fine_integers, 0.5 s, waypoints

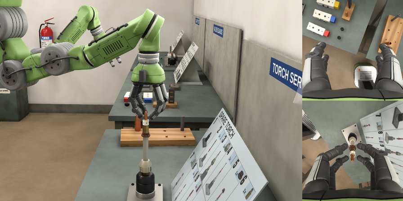R 479 -495 1055, 0 0 -100, 77 -64 0, 21, tips 18 -19 147, 18 19 147, -18 19 147, -18 -19 147. L 535 273 1095, 46 0 -89, 0 -100 0, 126, tips 18 74 147, 18 -74 147, -18 -74 147, -18 74 147. Base. Camera 177 -1447 1363, 30 92 -26, 95 -31 1
47914,-49539,105515,28427,13312,-2,2118,1842,-1853,14675,1842,1864,14683,-1842,1860,14675,-1842,-1866,14676,53525,27295,109546,-30508,72,-7426,12610,1842,7398,14659,1842,-7405,14655,-1842,-7406,14655,-1842,7402,14657,0,0,0

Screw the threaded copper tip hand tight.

46699,-49066,105606,22122,22286,5,2122,1842,-1877,14695,1842,1847,14719,-1842,1851,14677,-1842,-1821,14672,53495,27314,109561,-30511,69,-7448,12610,1842,7402,14656,1842,-7410,14652,-1842,-7410,14652,-1842,7410,14652,-5,-5,-1
